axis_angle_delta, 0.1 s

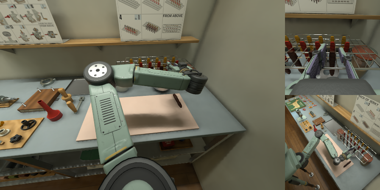R 765 -252 208, 99 0 -17, 0 -100 1, 38. Base. Head -6 43. Camera 238 -9 475, 73 -8 -68, -11 -99 0

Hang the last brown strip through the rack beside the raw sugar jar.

position: -0.2 0.0 0.1; rotation: 0.65 0.73 0.20 0.1
base: 0.0 0.0 0.0
